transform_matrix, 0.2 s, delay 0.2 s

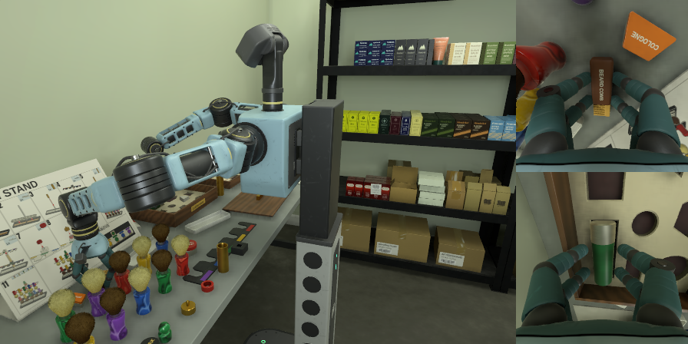R 553 -10 50, 12 0 -99, -99 2 -12, 37, tips 19 -25 131, 19 28 131, -19 26 131, -19 -26 131. L 390 423 18, -7 -5 -100, 83 55 -8, 23, tips 19 19 131, 19 -20 131, -19 -20 131, -19 19 131. Base. Camera -285 983 553, 35 -89 -30, -93 -36 -1
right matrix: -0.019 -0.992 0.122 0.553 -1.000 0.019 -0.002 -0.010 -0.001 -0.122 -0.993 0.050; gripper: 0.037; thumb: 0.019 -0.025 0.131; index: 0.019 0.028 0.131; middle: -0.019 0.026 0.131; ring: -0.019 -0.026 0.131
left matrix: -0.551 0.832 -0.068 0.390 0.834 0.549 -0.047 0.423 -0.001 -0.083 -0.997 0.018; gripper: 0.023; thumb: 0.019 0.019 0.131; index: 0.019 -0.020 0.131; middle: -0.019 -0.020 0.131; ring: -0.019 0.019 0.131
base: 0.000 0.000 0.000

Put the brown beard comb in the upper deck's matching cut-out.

right matrix: 0.146 -0.989 0.030 0.553 -0.989 -0.146 0.001 -0.025 0.004 -0.030 -1.000 0.095; gripper: 0.046; thumb: 0.019 -0.032 0.131; index: 0.019 0.032 0.131; middle: -0.019 0.031 0.131; ring: -0.019 -0.031 0.131
left matrix: -0.551 0.832 -0.068 0.390 0.834 0.549 -0.047 0.422 -0.002 -0.083 -0.997 0.019; gripper: 0.008; thumb: 0.019 0.008 0.127; index: 0.019 -0.003 0.125; middle: -0.019 -0.003 0.125; ring: -0.019 0.003 0.125
